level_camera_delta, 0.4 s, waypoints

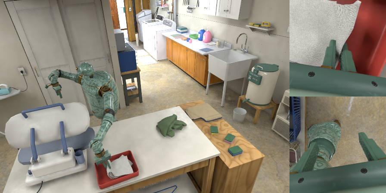R -972 916 1677, 0 100 0, -68 -1 73, 80. L -354 1108 891, 28 95 -16, -91 20 -37, 10. Base. Camera 1162, -4 51 86, 100 8 0

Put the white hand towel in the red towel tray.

R500500500 L492503496499500502496 B500500500
